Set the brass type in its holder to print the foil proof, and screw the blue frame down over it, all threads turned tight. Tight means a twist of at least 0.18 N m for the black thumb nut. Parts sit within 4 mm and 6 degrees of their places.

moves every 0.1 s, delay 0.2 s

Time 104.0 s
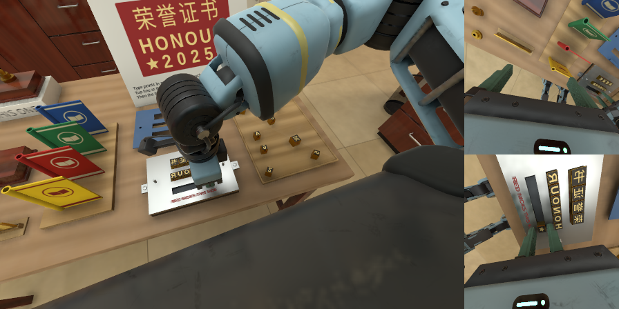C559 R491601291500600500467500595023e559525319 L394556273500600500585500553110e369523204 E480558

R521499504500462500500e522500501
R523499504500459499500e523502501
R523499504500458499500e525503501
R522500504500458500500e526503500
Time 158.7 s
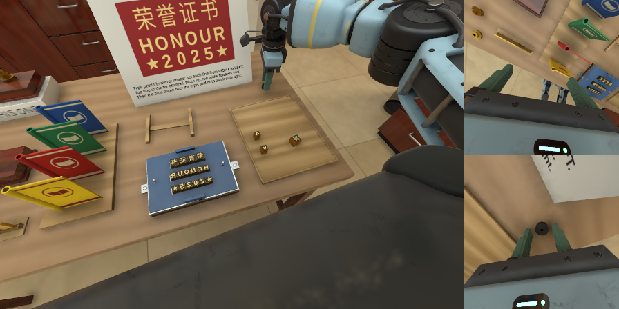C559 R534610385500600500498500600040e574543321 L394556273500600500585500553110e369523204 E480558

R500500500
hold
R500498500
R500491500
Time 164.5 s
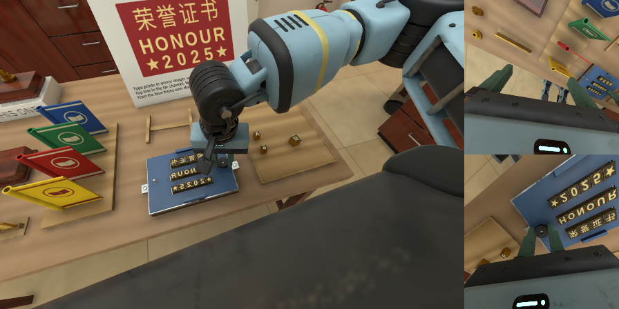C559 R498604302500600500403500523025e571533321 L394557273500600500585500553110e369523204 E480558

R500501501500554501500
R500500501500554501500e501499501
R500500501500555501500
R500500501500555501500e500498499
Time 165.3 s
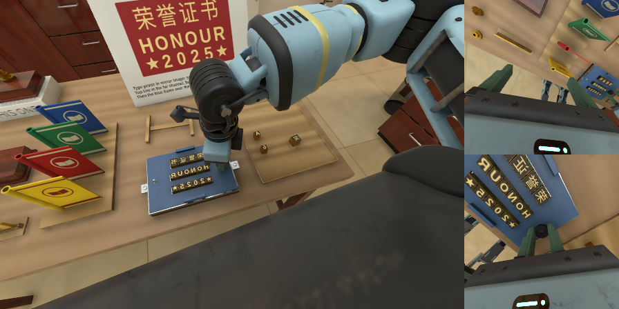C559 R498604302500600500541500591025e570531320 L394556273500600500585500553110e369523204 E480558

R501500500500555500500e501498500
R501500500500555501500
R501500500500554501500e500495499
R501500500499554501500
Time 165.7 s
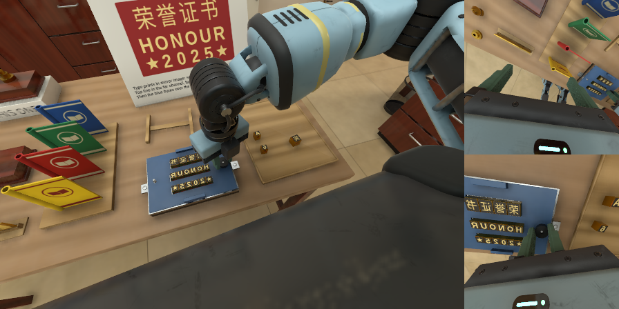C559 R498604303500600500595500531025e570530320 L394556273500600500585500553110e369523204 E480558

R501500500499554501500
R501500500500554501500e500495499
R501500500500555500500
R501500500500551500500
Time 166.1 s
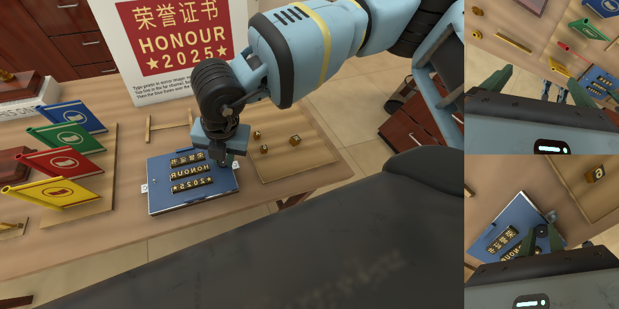C559 R499604303500600500592500460025e570528320 L394556273500600500585500553110e369523204 E480558

R500500500500531501500
R500500500500511500500
hold
hold
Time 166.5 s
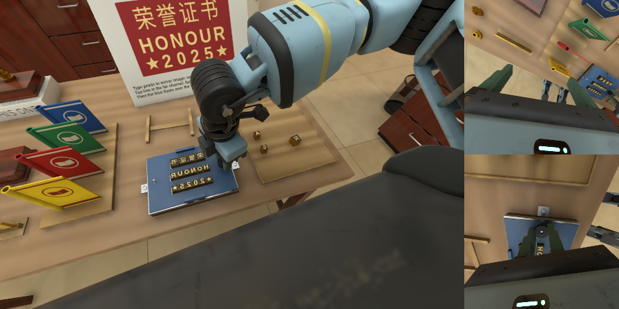C559 R499604303500600500554500416025e570528320 L394556273500600500585500553110e369523204 E480558

R500500500500500500511
R499500499500496500500
R499500499500478500500
R500500500500459500500e500501500
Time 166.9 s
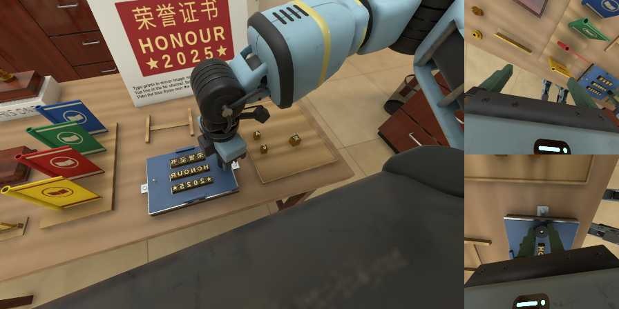C559 R499604302500600500554500416033e570528320 L394556273500600500585500553110e369523204 E480558

R500501501500451500500
R500500500500450500500
R500500500500449500500e500501500
R500500500501449500500
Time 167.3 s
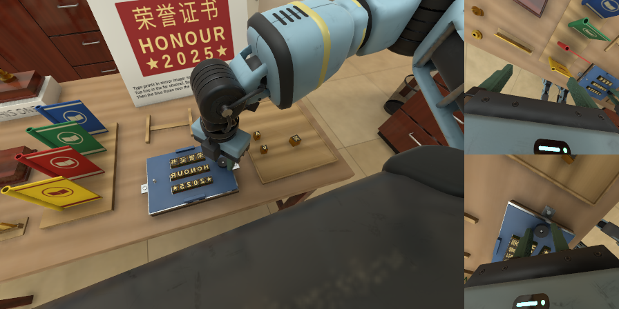C559 R498604302500600500592500462036e570529320 L394556273500600500585500553110e369523204 E480558

R500500500501449500500
R500500500500449500500
R500500500500450500500e501501500
R500500500500450499500
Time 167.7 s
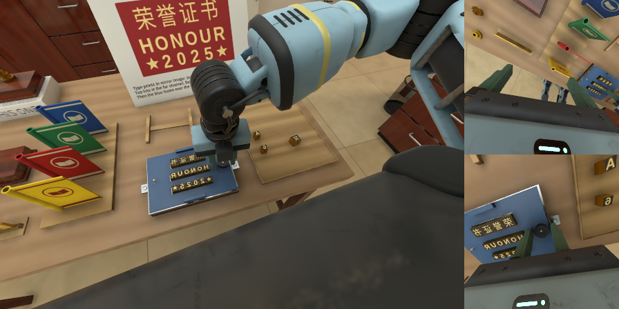C559 R499604302500600500593500538036e571530320 L394556273500600500585500553110e369523204 E480558

R500500499500449499500
R500500500500449500500
R500500500500449500500e500501500
R500500500501449500500
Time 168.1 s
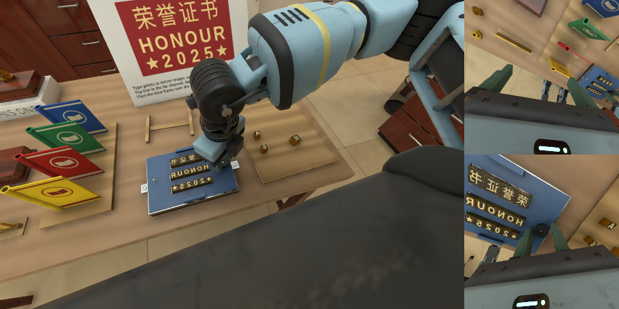C559 R499604302500600500540500592036e571531320 L394556273500600500585500553110e369523204 E480558

R500500500501449500500
R500500500500450500500e500501500
R500500500500450499500
R500500500500449499500
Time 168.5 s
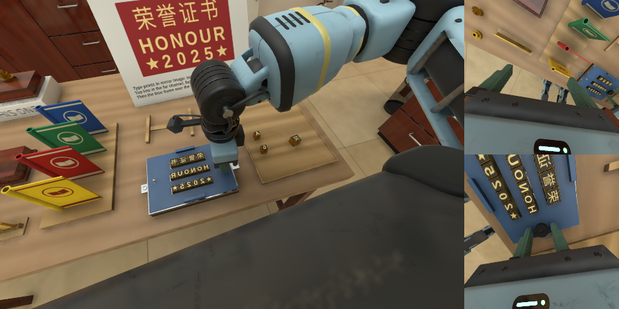C559 R499604302500600500464499593036e571532320 L394556273500600500585500553110e369523204 E480558

R500500500500449500500
R500500500500449500500e500501500
R500500500500449500500
R500500500500449500500
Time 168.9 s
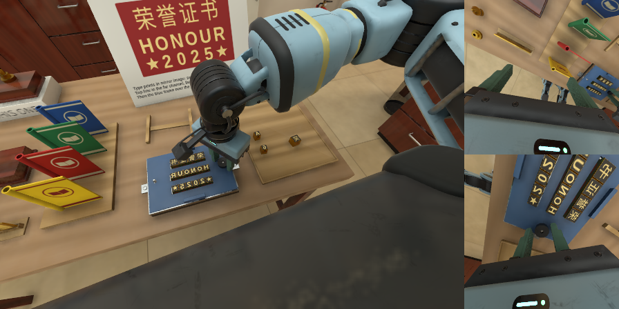C559 R499604302500600500409500541036e571533321 L394557273500600500585500553110e369523204 E480558

R500500500500450499500e498500500
R500500500501450499500
R500500500501449500500
R500500500500449500500e501501500
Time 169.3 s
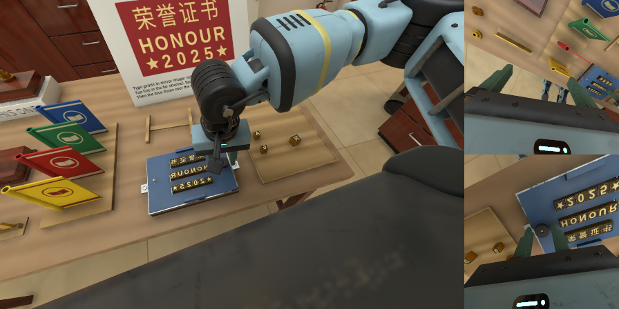C559 R498604302500600500410500457036e571533321 L394556273500600500585500553110e369523204 E480558

R500500500500449500500
R500500500500453499500
R500500500500471499500
R500500500500490500500
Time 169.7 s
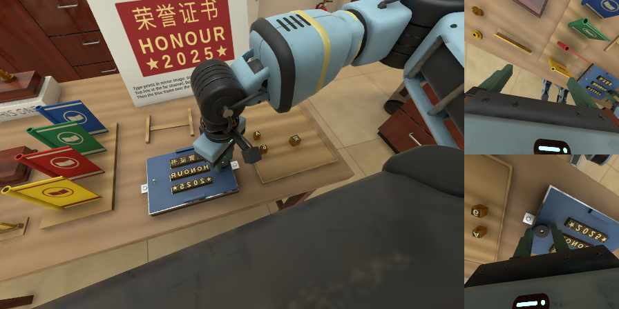C559 R498604302500600500457500410036e571534321 L394557273500600500585500553110e369523204 E480558

hold
R500500500500500500480
hold
hold
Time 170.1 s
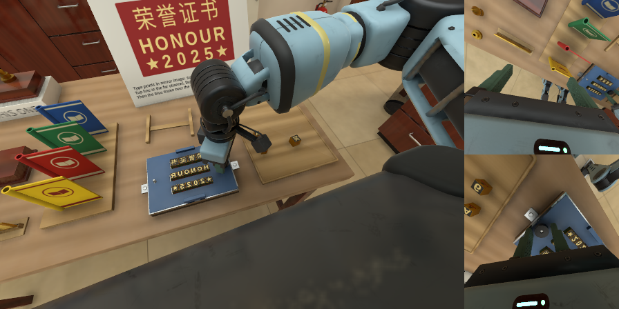C559 R498604302500600500473500404036e571535321 L394557273500600500585500553110e369523204 E480558

hold
R500500500500504500500
R500500500500522500500e500498500
R500500500500541500500
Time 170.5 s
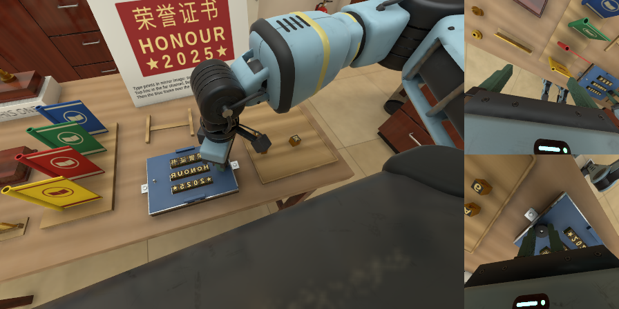C559 R498604302500600500470500404025e571535321 L394557273500600500585500553110e369523204 E480558

R500500500500549500500e500498500
R500500500500551501500
R500500500500551501500e501495500
R500500500500551501500
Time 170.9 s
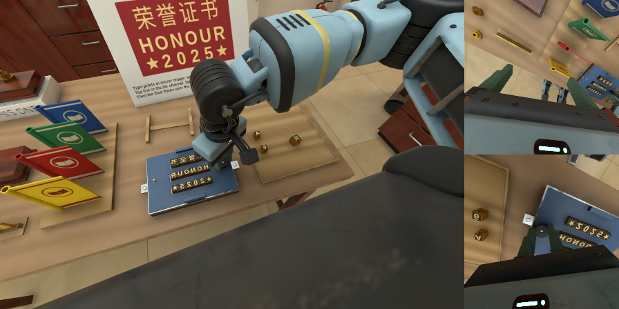C559 R498604302500600500422500437025e571534321 L394556273500600500585500553110e369523204 E480558

R500500500500551501500
R500500500500550501500
R500500501500550501500e502499500
R500500501500551501500
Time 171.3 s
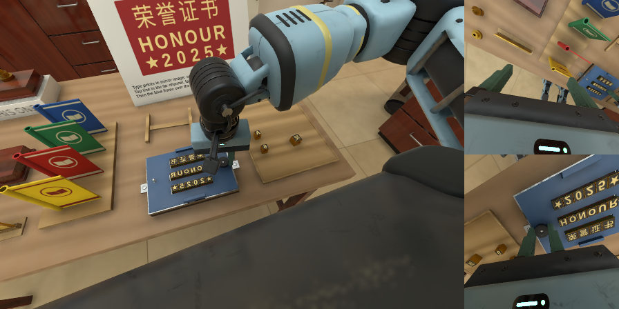C559 R499603302500600500400500510025e571532320 L394555273500600500585500553110e369523204 E480558

R500500501500551501500e501495500
R500500500500551501500
R501500500500551501500
R501500500500551501500
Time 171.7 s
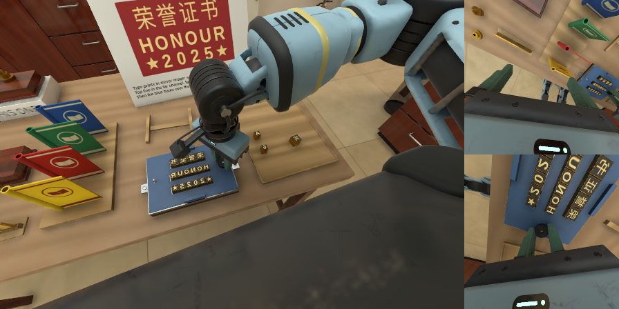C559 R498604302500600500436500577025e570532320 L394556273500600500585500553110e369523204 E480558

R501500500500551501500e500497500
R501500500500551500500
R501500500500550500500
R501500500500551500500e500497499
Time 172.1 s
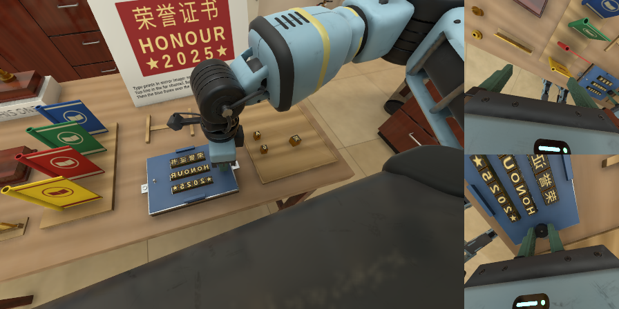C559 R498605302500600500508500600025e571532320 L394557273500600500585500553110e369523204 E480558

R501500500500551500500
R501500500500550500500e499495499
R501500500500551501500
R501500500500551501500
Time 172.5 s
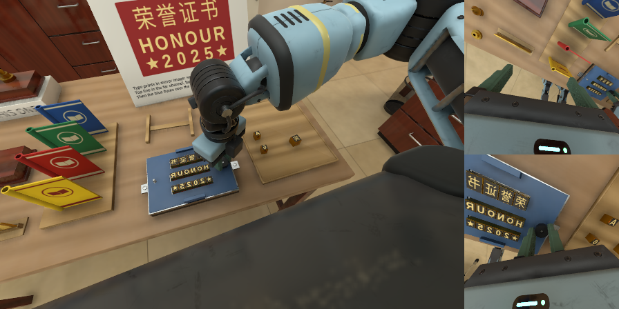C559 R498604302500600500575500566025e570530320 L394556273500600500585500553110e369523204 E480558

R501500500500551500500
R500500500499551500500e500496500
R500500500499551501500
R500500500500551501500
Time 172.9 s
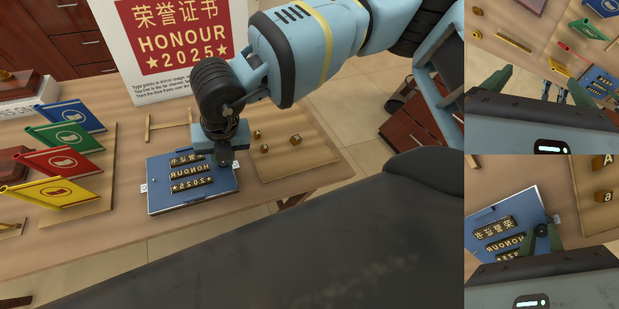C559 R499604302500600500600500494025e570528320 L394556273500600500585500553110e369522204 E480558

R500500500500551501500e500496499
R500499500500547501500
R500499500500529500500
hold
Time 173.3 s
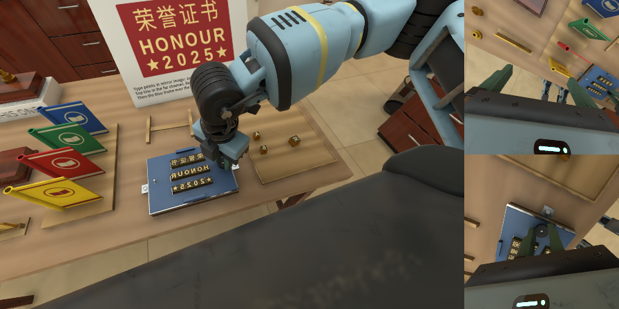C559 R498605302500600500567500426025e570528320 L394557273500600500585500553110e369523204 E480558

hold
hold
hold
hold
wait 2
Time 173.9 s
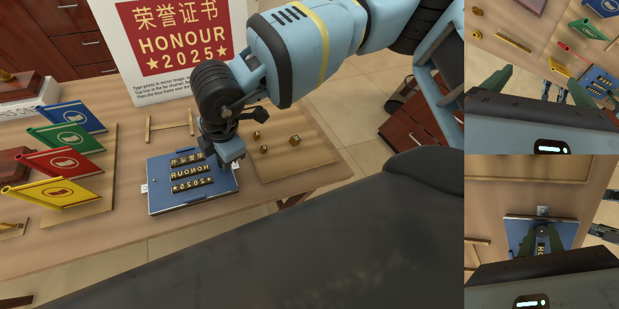C559 R498605302500600500554500416025e570528320 L394556273500600500585500553110e369523204 E480558

R500498500500500500511
hold
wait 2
R500501500500489500500
R500501500500468500500
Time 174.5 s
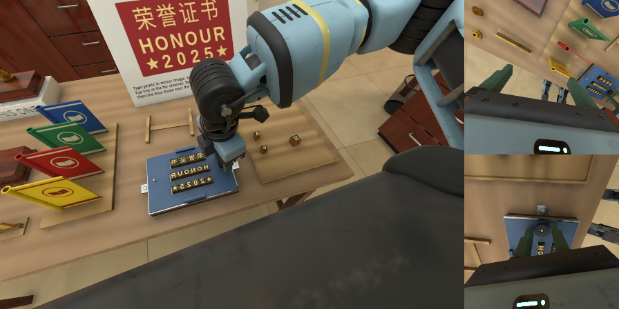C559 R498604302500600500554500416036e570527320 L394556273500600500585500553110e369523204 E480558

R500500500500454500500e500501500
R500500500500450500500
R500500500501449500500
R501500500501449500500
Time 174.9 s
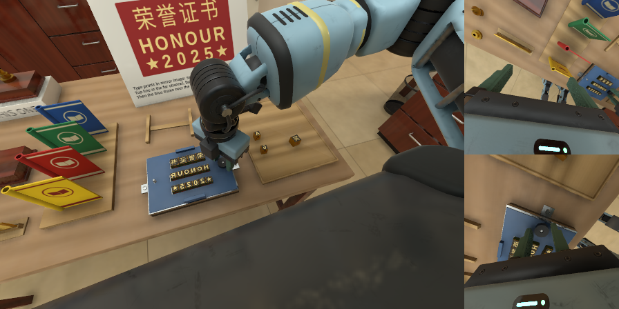C559 R498604302500600500588500453036e570528320 L394556273500600500585500553110e369523204 E480558

R500500500500449500500e500502500
R500500500500449499500
R500500500500449499500
R500500499500450500500e500501500
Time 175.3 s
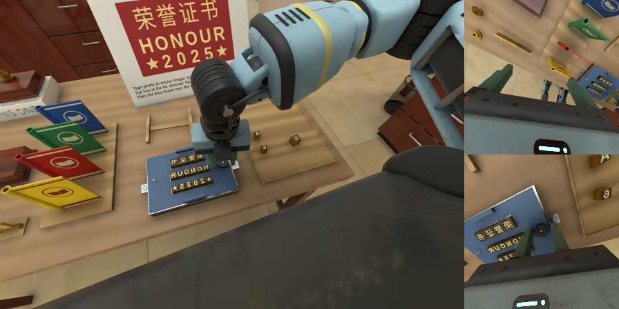C559 R499604302500600500593500538036e570530320 L394556273500600500585500553110e369523204 E480558

R500500500500450500500
R500500500500449500500
R500501500500449500500
R500500500501449500500e500500499
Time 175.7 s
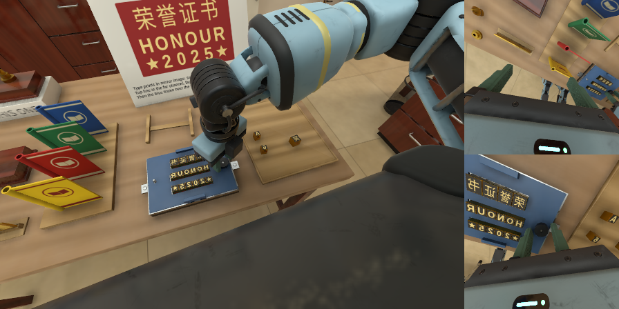C559 R498604302500600500549500587036e571531320 L394557273500600500585500553110e369523204 E480558

R500500500501449500500
R500499500500449500500
R500499500500450499500
R500501500500450499500e498500500
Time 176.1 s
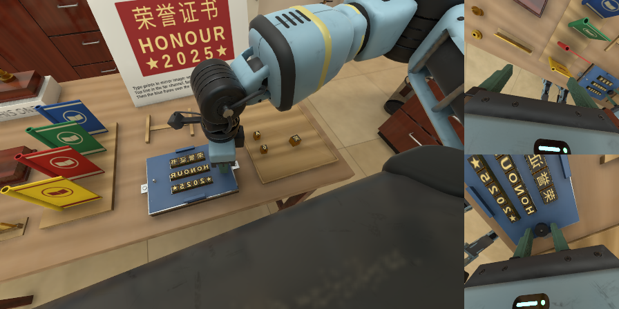C559 R499604302500600500473500596036e571532320 L394556273500600500585500553110e369523204 E480558

R500501500500449500500
R500500500500449500500
R500500500500449500500
R500500500501449500500e500500500
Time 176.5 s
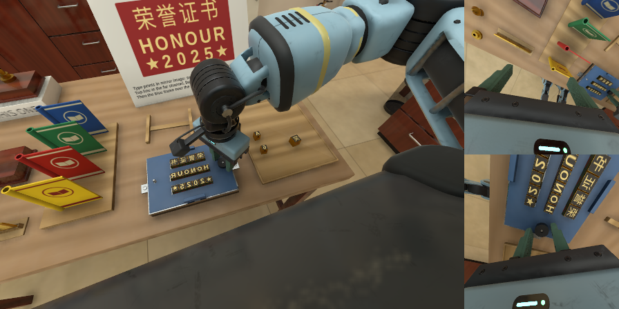C559 R499604302500600500413500550036e571533321 L394557273500600500585500553110e369523204 E480558

R500500500501449499500
R500499500500450499500
R500499500500450500500e501501500
R500500500500449500500
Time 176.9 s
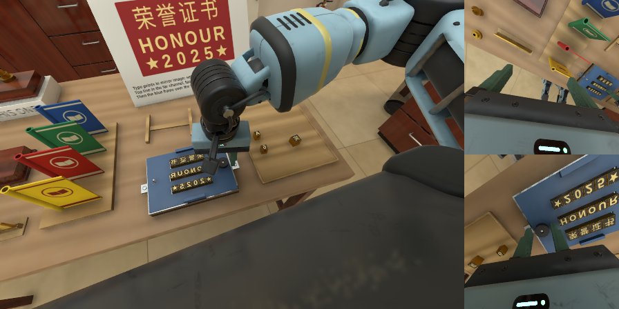C559 R499604302500600500403500475036e571533321 L394556273500600500585500553110e369523204 E480558

R500500500500449499500
R500500500500449499500e499500500
R500501500500461500500
R500501500500482500500
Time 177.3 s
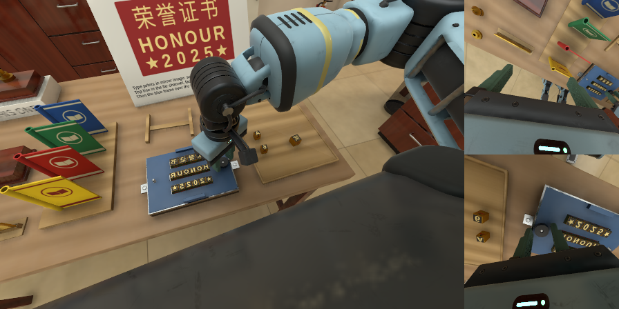C559 R499604302500600500457500410036e571534321 L394556273500600500585500553110e369523204 E480558

hold
hold
R500500500500500500480
hold
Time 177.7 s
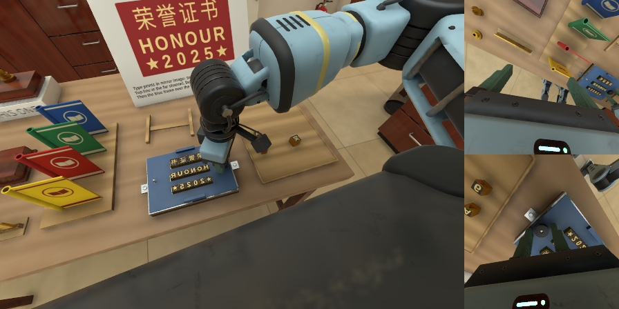C559 R498604302500600500472500404036e571534321 L394557273500600500585500553110e369523204 E480558

hold
R500500500
R500500500500512500500
R500500500500532500500
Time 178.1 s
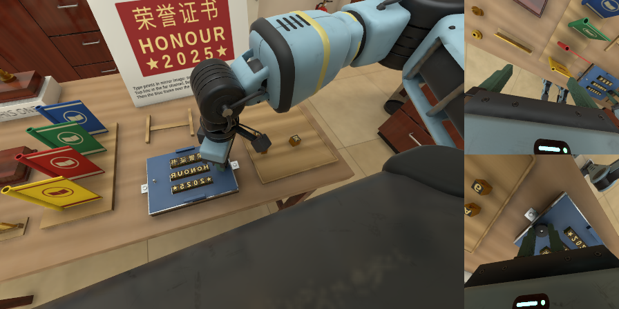C559 R498604302500600500472500404025e571534321 L394556273500600500585500553110e369523204 E480558

R500500500500546500500e500498500
R500500500500550501500
R500500500500551501500e501495500
R500500500500551500500
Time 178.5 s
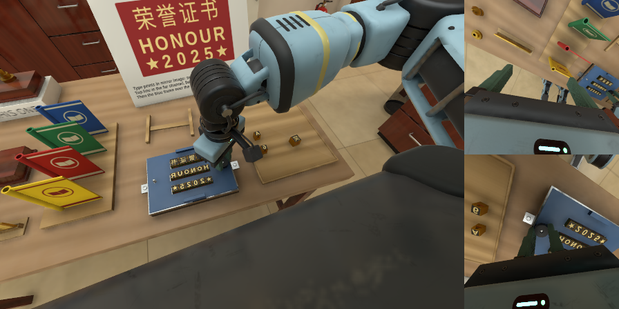C559 R499604302500600500422500437025e571534321 L394556273500600500585500553110e369523204 E480558

R500500500500551500500
R500500500500551501500
R500500500500551501500e502499500
R500500500500551501500
